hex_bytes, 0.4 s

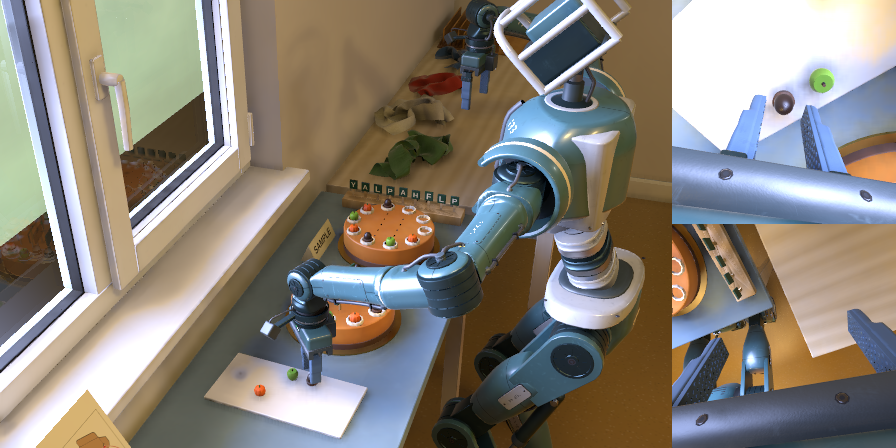R 339 766 1898, 0 100 0, 50 0 87, 110. L -56 1027 1182, 0 100 1, -35 -1 94, 34. Base. Camera 1070, -1 51 86, 100 1 0

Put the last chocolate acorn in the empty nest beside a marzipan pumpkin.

8008008008008008000008057FB8AA800800800B1D800800800
